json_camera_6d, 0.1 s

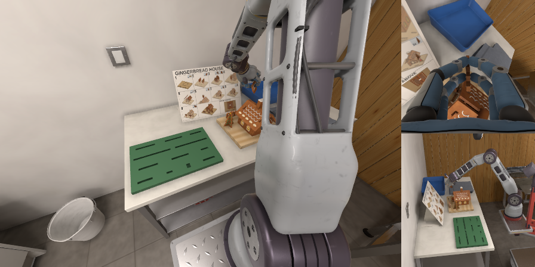R 289 -280 730, 62 12 77, 78 0 -63, 0, tips 19 -5 146, 18 8 146, -18 10 147, -18 -11 147. Base. Camera 531, 0 -72 -69
{"arm": {"position": [0.289, -0.280, 0.730], "rotation": [0.075, -0.993, 0.091, 0.778, 0.001, -0.629], "gripper": 0.000, "thumb": [0.019, -0.005, 0.146], "index": [0.018, 0.008, 0.146], "middle": [-0.018, 0.010, 0.147], "ring": [-0.018, -0.011, 0.147]}, "base": [0.000, 0.000, 0.000]}

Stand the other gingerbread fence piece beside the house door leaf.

{"arm": {"position": [0.301, -0.275, 0.761], "rotation": [0.213, -0.976, 0.053, 0.691, 0.112, -0.714], "gripper": 0.000, "thumb": [0.019, -0.002, 0.145], "index": [0.018, 0.004, 0.144], "middle": [-0.018, 0.004, 0.145], "ring": [-0.018, -0.005, 0.145]}, "base": [0.000, 0.000, 0.000]}
